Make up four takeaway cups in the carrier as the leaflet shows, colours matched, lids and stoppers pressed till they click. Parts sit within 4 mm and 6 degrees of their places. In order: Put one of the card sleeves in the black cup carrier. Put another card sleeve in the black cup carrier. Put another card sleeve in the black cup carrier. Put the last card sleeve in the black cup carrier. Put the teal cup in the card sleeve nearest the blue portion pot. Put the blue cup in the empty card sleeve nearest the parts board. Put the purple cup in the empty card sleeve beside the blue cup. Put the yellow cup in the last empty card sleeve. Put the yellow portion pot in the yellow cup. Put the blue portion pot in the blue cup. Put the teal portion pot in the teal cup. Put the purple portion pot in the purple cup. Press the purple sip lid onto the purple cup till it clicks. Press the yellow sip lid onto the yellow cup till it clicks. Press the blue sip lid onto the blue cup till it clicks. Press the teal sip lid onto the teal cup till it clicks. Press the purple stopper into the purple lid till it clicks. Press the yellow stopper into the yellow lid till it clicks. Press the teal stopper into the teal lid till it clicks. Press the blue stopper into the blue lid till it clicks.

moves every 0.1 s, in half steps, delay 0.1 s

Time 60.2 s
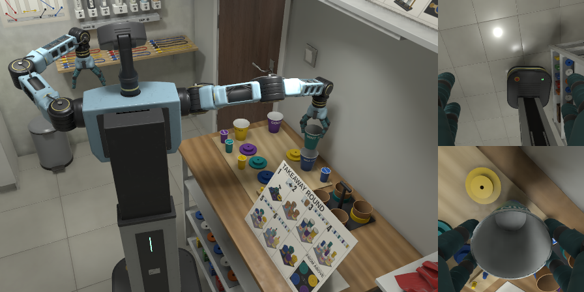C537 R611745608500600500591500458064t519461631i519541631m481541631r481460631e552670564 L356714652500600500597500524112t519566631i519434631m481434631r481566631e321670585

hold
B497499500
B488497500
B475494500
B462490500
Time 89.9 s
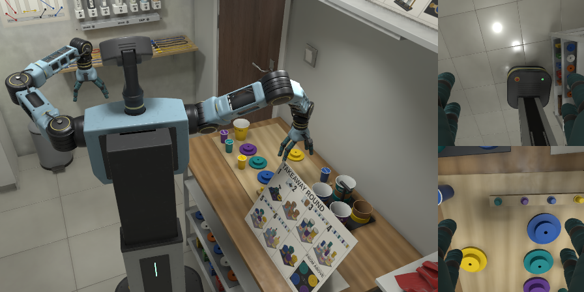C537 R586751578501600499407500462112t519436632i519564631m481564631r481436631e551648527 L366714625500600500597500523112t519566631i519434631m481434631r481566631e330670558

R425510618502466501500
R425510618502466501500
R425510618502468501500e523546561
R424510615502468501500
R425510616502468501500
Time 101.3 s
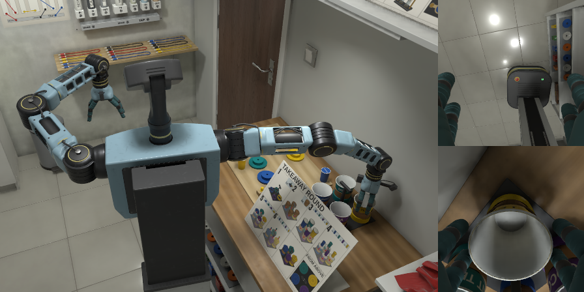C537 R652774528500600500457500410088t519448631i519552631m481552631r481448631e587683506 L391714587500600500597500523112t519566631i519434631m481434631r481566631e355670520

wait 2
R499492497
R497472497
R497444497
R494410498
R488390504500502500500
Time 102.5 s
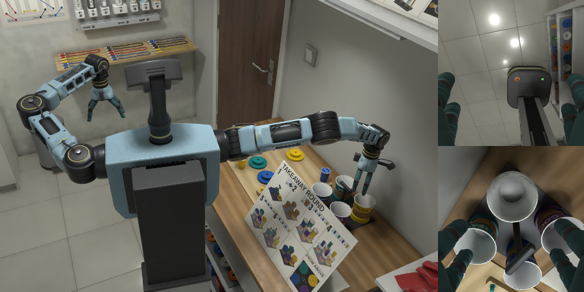C537 R643751533500600500452500412088t519448631i519553631m481552631r481448631e584663496 L391714587500600500597500523112t519566631i519434631m481434631r481566631e355670520

R384510572504528506500
R385518570506530508500
R383520569506530508500
R385522570506532508500
R385524570506532506500
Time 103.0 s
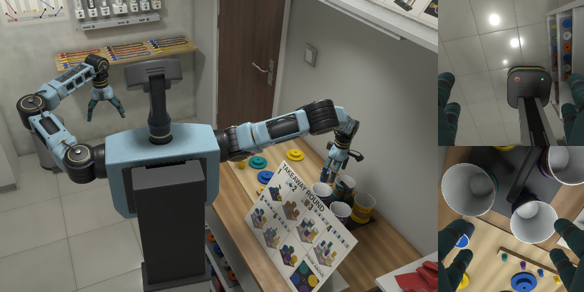C537 R619752549497600503436500423088t519448631i519553631m481552631r481448631e581655497 L391714587500600500597500523112t519566631i519434631m481434631r481566631e355670520

R385524570506534506500
R385524570506534506500
R385522570506534506500
R385522570508534507500e499508546
R385522570509534505500e499512551
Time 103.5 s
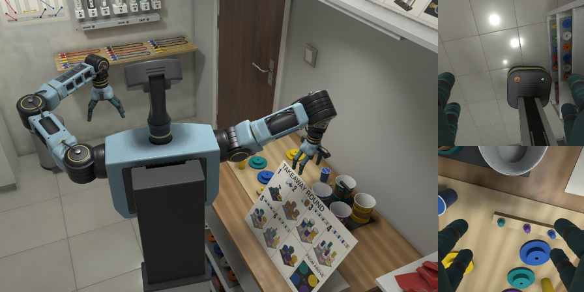C537 R595757565495600507419501441088t519448631i519553631m481552631r481448631e579652505 L391714587500600500597500523112t519566631i519434631m481434631r481566631e355670520

R385522570509534505500
R385522570507534505500
R385522570507534505500
R385522570507532505500
R385522570508530503500
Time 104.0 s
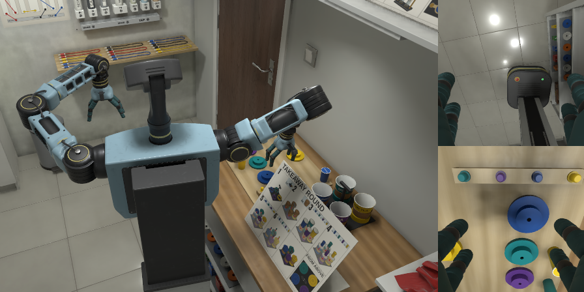C537 R570763581495599513407500464088t519448631i519553631m481552631r481448631e579655518 L391714587500600500597500523112t519566631i519434631m481434631r481566631e355670520

R385522570508528503500
R389522569508528503500e494572566
R395520569508526501500e472546581
R401518565508524501500
R411516554506518502500
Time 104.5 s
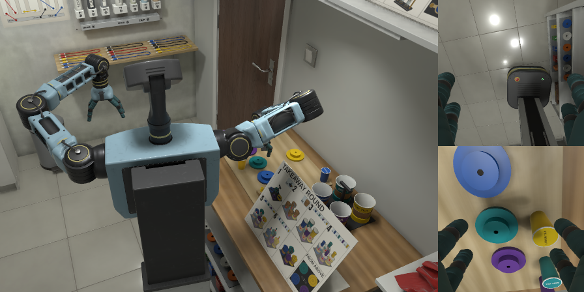C537 R546768596498598518401501484088t519448631i519553631m481552631r481448631e577667533 L391714587500600500597500523112t519566631i519434631m481434631r481566631e355670520

R429512541505512504500
R456506523
R480502508
hold
hold
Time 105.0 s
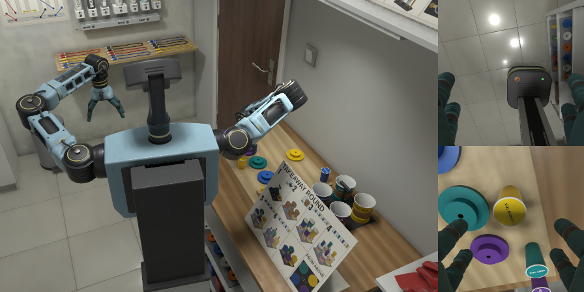C537 R533770605499598521400500493088t519448631i519553631m481552631r481448631e567666546 L391714587500600500597500523112t519566631i519434631m481434631r481566631e355670520

hold
hold
hold
R501518498t500511500i500488500m500488500r500512500
R503534499
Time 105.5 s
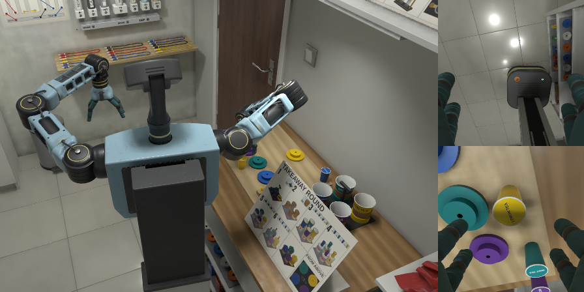C537 R533770605498598521400500493088t519448631i519553631m481552631r481448631e567666546 L391714587500600500597500523112t519566631i519434631m481434631r481566631e355670520

R503542499t500511500i500489500m500488500r500511500
R501534498t500511500i500489500m500489500r500511500
R499520497t500511500i500488500m500488500r500512500
Rt500512500i500488500m500488500r500512500
Rt500510500i500488500m500489500r500511500 L499498496
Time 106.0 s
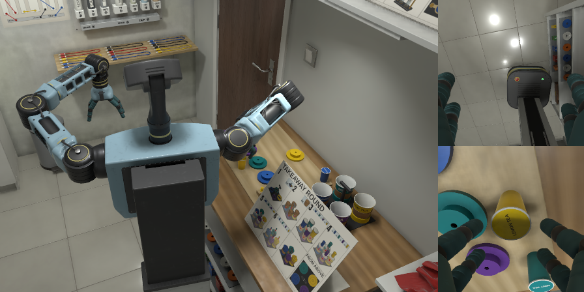C537 R533778605498598521400500493054t519466632i519536631m481535631r481465631e565669549 L391714587500600500597500523112t519566631i519434631m481434631r481566631e355670520

Rt500502499i500498499m500498499r500502499
Rt500504500i500496500m500496500r500505500
R501494498t500503499i500497499r500502499
R503472497m500498500r500502500
R509448493500502500500t500501500
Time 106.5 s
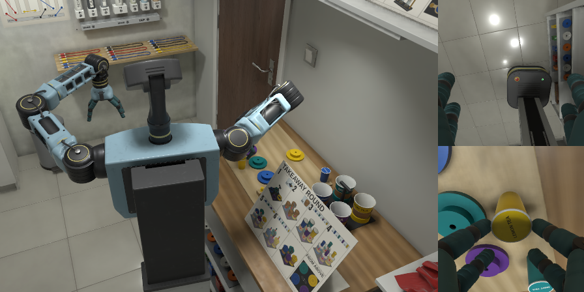C537 R533778605498598521400500493038t519474631i519528631m481526631r481474631e565669549 L391714587500600500597500523112t519566631i519434631m481434631r481566631e355670520

R533430478500506500500t500501500
R563426460501510498500
R587436444501516498500e576508391
R597452434498520499500e557488397
R601464429497522501500e525452416
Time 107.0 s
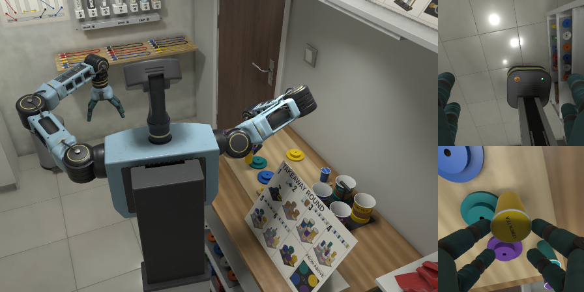C537 R544764599500598522400500499038t519474631i519528631m481526631r481474631e578667530 L391714587500600500597500523112t519566631i519434631m481434631r481566631e355670520

R606466427498526499500e498418432
R611464424499528497500e486414436
R615462426499530497500e482424436
R615462426498532499500
R615464426498532499500
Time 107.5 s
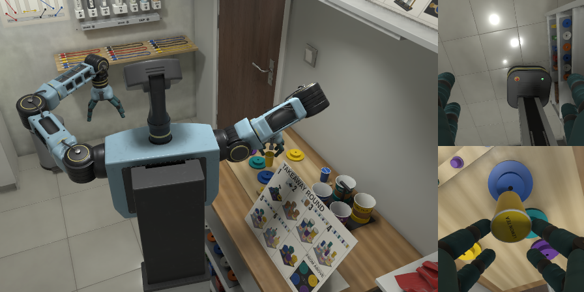C537 R565757586503598521401499516038t519474631i519528631m481526631r481474631e577653518 L391714587500600500597500523112t519566631i519434631m481434631r481566631e355670520

R614464428498532499500
R614464430499532497500
R614462429499534497500
R612462427499534497500
R612462427498534499500
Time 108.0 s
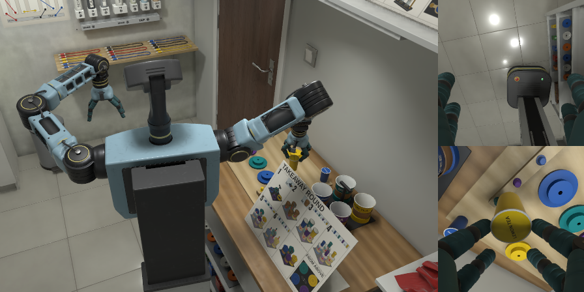C537 R589750571508598520408499539038t519474631i519528631m481526631r481474631e575645504 L391714587500600500597500523112t519566631i519434631m481434631r481566631e355670520

R612464427498534499500
R614462429498534499500
R612464429499532497500
R612468429499532497500e506514466
R610474428499530497500e512520472
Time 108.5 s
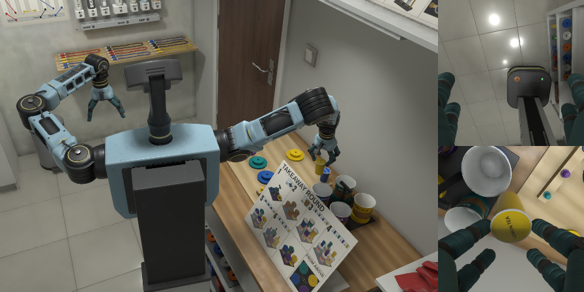C537 R614742556512598517420499560038t519474631i519528631m481526631r481474631e574644493 L391714587500600500597500523112t519566631i519434631m481434631r481566631e355670520

R612482427500530500500e517528483
R612490427500528500500e518528498
R614496428499528497500
R612504429499524497500
R603524434499520497500
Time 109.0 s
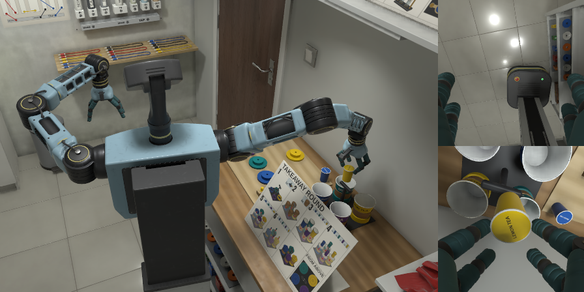C537 R638739541514598514435499576038t519474631i519528631m481526631r481474631e577650489 L391714587500600500597500523112t519566631i519434631m481434631r481566631e355670520

R587548444499516497500
R560562462499512497500
R533560478
R514538490
hold
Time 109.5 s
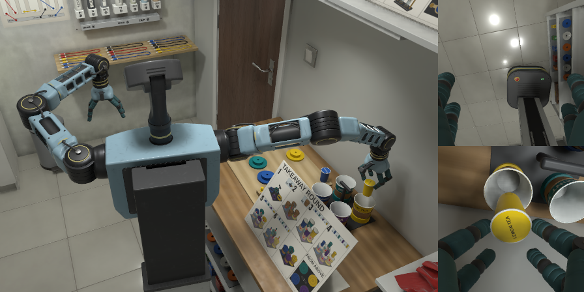C537 R655748530516598512444499583038t519474631i519528631m481526631r481474631e584663493 L392714587500600500597500523112t519566631i519434631m481434631r481566631e355670520

R499502497
hold
hold
hold
hold
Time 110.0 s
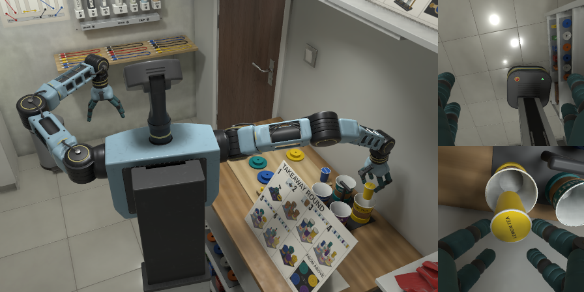C537 R656751530517598512444500583038t519474631i519528631m481526631r481474631e584664493 L391714587500600500597500523112t519566631i519434631m481434631r481566631e355670520

R499514497504500501500
R497532497505500504500
R497550497507500505500
R496562499505500504500
R498562499
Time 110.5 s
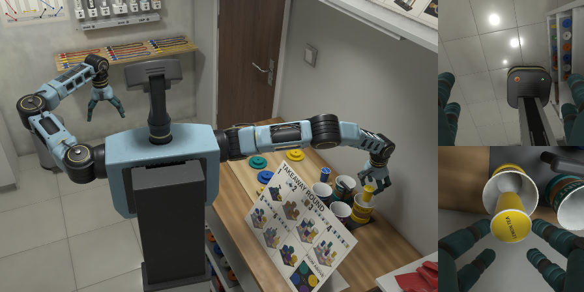C537 R655755530515598514444497583038t519474631i519528631m481526631r481474631e585667494 L391714587500600500597500523112t519566631i519434631m481434631r481566631e355670520

R498558499
R499544497
R499532497
hold
R499506497
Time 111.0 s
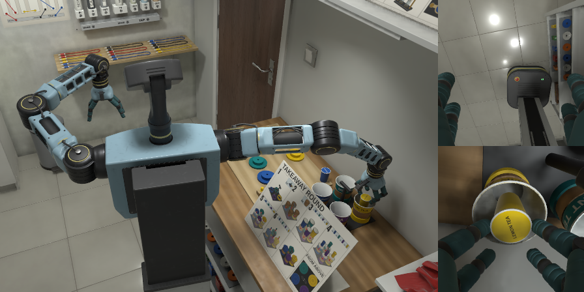C537 R656767530514598515444495583038t519474631i519528631m481526631r481474631e587674496 L391714587500600500597500523112t519566631i519434631m481434631r481566631e355670520

hold
hold
hold
Rt500501500i500499500
Rt500499500i500501500
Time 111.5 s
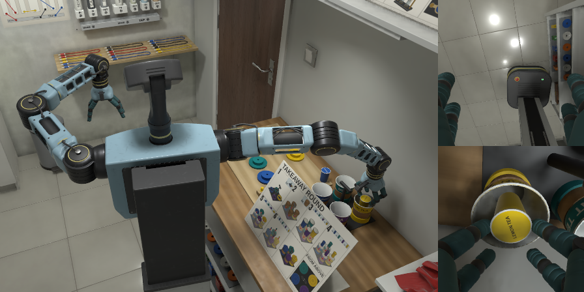C537 R656768530514598515444496583038t519474631i519528631m481526631r481474631e587675497 L391714587500600500597500523112t519566631i519434631m481434631r481566631e355670520

R497498497t500498500i500502500m500502500r500498500
Rt500496500i500503500m500504500r500496500
Rt500497500
Ri500501500m500503500r500497500
Ri500499500
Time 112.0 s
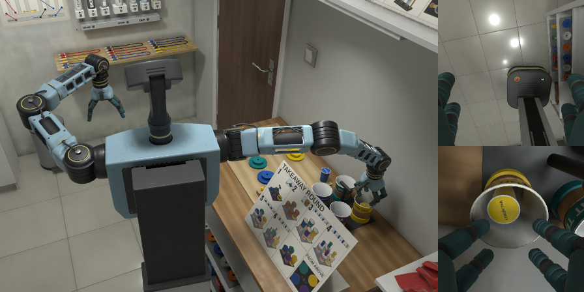C537 R655768530515598515444496583044t519470631i519531631m481529631r481471631e587675497 L391714587500600500597500523112t519566631i519434631m481434631r481566631e355670520

Ri500499500
R499494497
R499484497
R499476497
R499468497
R498470499
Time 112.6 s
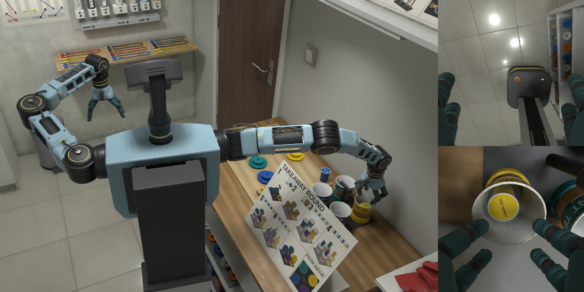C537 R655765530514598515444496583044t519470631i519530631m481530631r481470631e586673496 L391714587500600500597500523112t519566631i519434631m481434631r481566631e355670520

R499480497
hold
R499496497
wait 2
R495498490499506502500t500489500i500512500m500512500r500488500
R492498480496514505500t500477500i500524500m500524500r500476500e499500496
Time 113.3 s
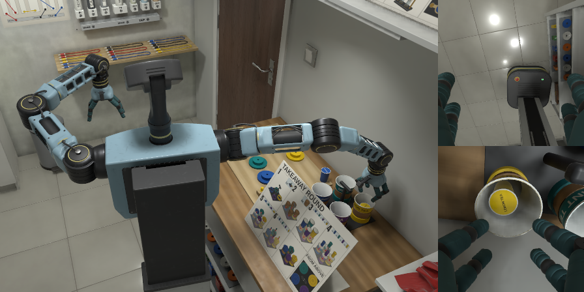C537 R655763530514598515444496583045t519469631i519530631m481530631r481470631e586671495 L391714587500600500597500523112t519566631i519434631m481434631r481566631e355670520

R491500471495526507500t500475500i500526500m500526500r500474500
R490500467493532508500
R488500466492538510500
R488500468493540513500
R490500469493540514500
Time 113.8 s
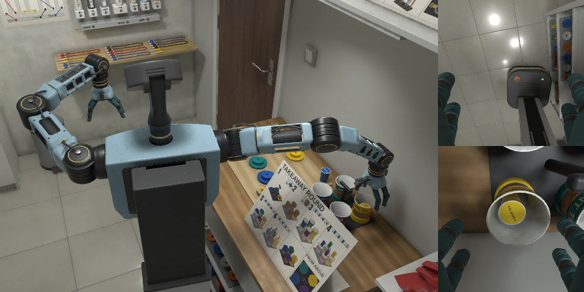C537 R654763525512599509460496592097t519443632i519556631m481556631r481444631e586670495 L391714587500600500597500523112t519566631i519434631m481434631r481566631e355670520

R490500469495540515500r500499500
R490500469495540515500
R490500469495540513500
R490500469495540513500
R490500467497540514500
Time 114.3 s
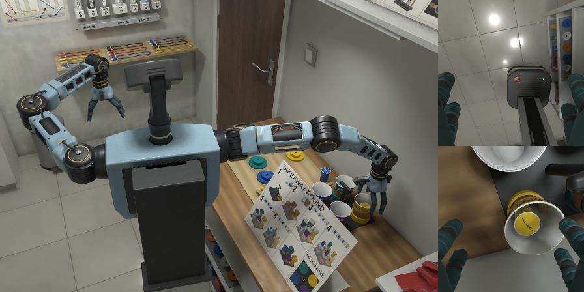C537 R652763518503600503490498599099t519443632i519557631m481557631r481442631e586671497 L391714587500600500597500523112t519566631i519434631m481434631r481566631e355670520

R490500467497540514500
R488500466500536513500
R490500469499530510500
R490500473499522508500
hold
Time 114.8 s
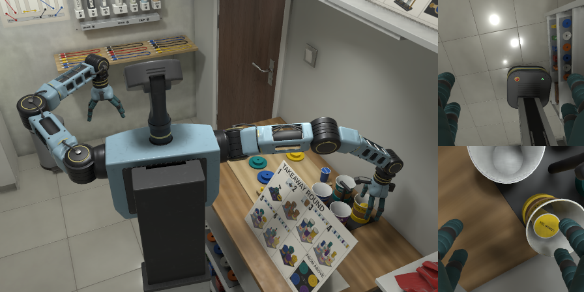C537 R650764512494600502518499598099t519443632i519557631m481557631r481442631e586673497 L391714587500600500597500523112t519566631i519434631m481434631r481566631e355670520

R494498492501506503500
R498498495
hold
hold
R499516497
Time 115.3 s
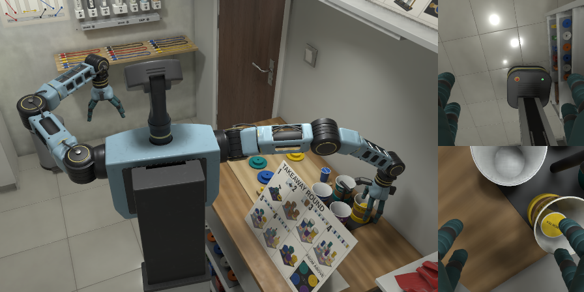C537 R649764510492600502524500597099t519443632i519557631m481557631r481442631e587673497 L391714587500600500597500523112t519566631i519434631m481434631r481566631e355670520

R499536497
R498550499
R501554498
R501544498
R498534499
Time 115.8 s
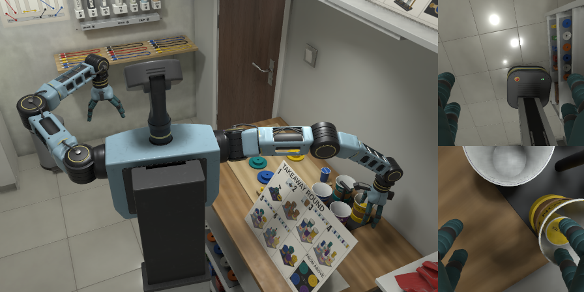C537 R649772510491600503524499597099t519443632i519557631m481557631r481442631e587681500 L391714587500600500597500523112t519566631i519434631m481434631r481566631e355670520

R496518501
R492506504
R492500506
R492500506
R492500506
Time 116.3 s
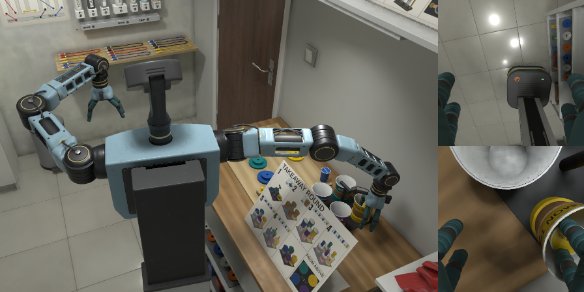C537 R648776510492600503524499597099t519443632i519557631m481558631r481442631e587682500 L391714587500600500597500523112t519566631i519434631m481434631r481566631e355670520

R490500503
R493498502
R494494500
R496478499
R497460497
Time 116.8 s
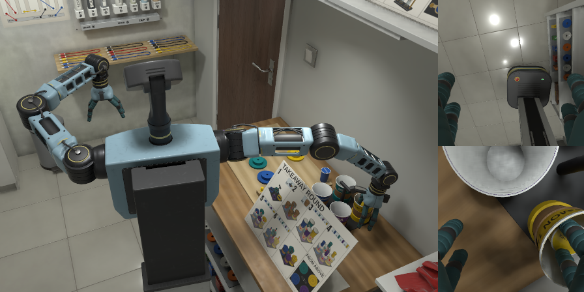C537 R647776512492600503524499597099t519443632i519557631m481558631r481442631e587680500 L391714587500600500597500523112t519566631i519434631m481434631r481566631e355670520

R499438497e495460477
R499428497
R498442499
hold
hold
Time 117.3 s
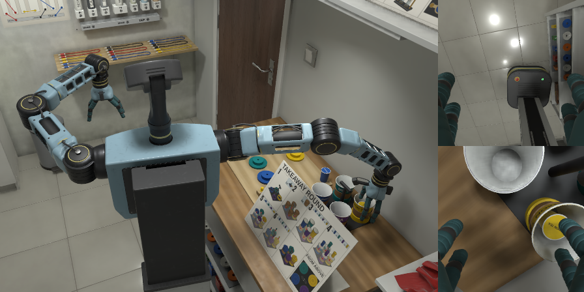C537 R647764512492600502524500597099t519443632i519557631m481558631r481442631e586672496 L391714587500600500597500523112t519566631i519434631m481434631r481566631e355670520

hold
hold
hold
hold
R498498495
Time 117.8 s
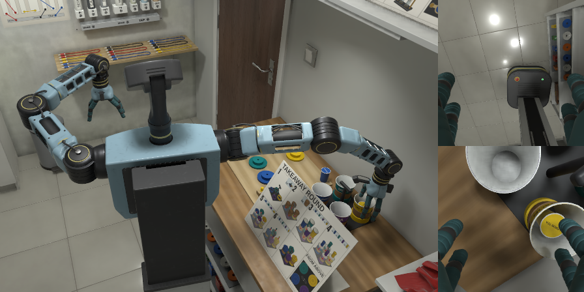C537 R647763512492600502524500597099t519443632i519557631m481558631r481442631e586671496 L391714587500600500597500523112t519566631i519434631m481434631r481566631e355670520

hold
R498500495
hold
hold
hold
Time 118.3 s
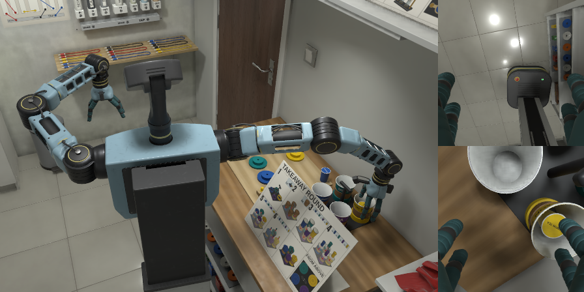C537 R647764511492600502524500597099t519443632i519557631m481558631r481442631e586671496 L391714587500600500597500523112t519566631i519434631m481434631r481566631e355670520

R494478511498498499500t500504500i500496500m500495500r500505500
R490460528499494497500
R484444558498488495500i500496500
R477444585499482491500t500500499
R472446605500474489500t500500499m500498500r500501500
R469454614500470487500t500501500i500499500m500498500r500502500
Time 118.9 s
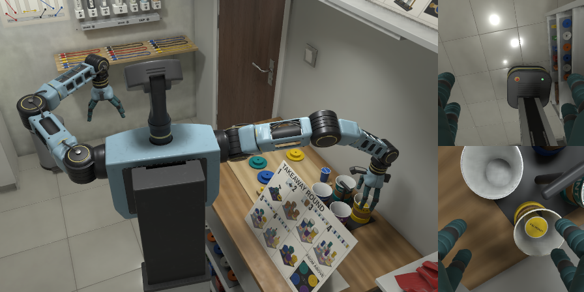C537 R645756520494600500518501598091t519446631i519553631m481553631r481447631e584664497 L391714587500600500597500523112t519566631i519434631m481434631r481566631e355670520

R467468618501466485500m500499500r500501500e491474526
R467482620501464484500e496488530
R466492622503460484500
R465496623504460482500
R466506622504462482500
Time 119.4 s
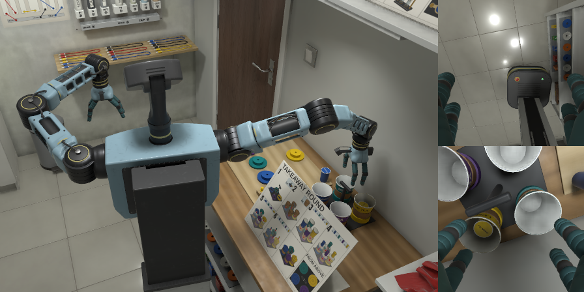C537 R639750545506600500493501600089t519447631i519553631m481552631r481448631e582658504 L391714587500600500597500523112t519566631i519434631m481434631r481566631e355670520

R467518618505464485500
R470540610507468487500
R473558603507472487500
R475574591506478489500
R479578579505482491500
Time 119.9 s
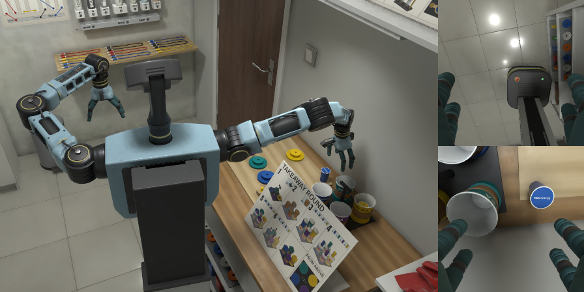C537 R632757573516598505466501594089t519447631i519553631m481552631r481448631e584668516 L391714587500600500597500523112t519566631i519434631m481434631r481566631e355670520

R483572554
R491560526
R495538507
R498518499
hold
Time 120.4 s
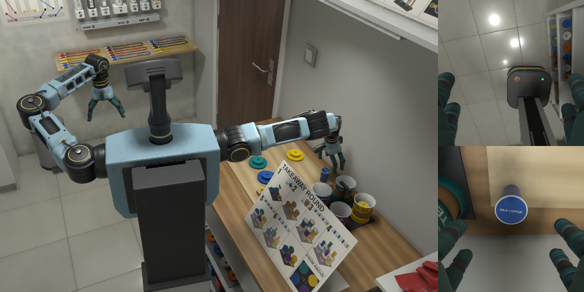C537 R629770583518598508460500592089t519447631i519553631m481552631r481448631e584679520 L391714587500600500597500523112t519566631i519434631m481434631r481566631e355670520

hold
hold
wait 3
R501496498
hold
hold
